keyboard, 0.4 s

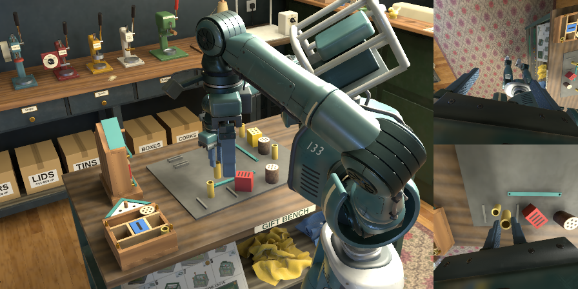R -42 795 1351, -1 100 1, 73 0 68, 23. L -4 399 710, 0 100 0, -7 0 100, 110. Base. Camera 935, -2 48 88, 100 5 0

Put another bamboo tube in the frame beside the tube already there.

R> a45 r20 s70 q4 x23
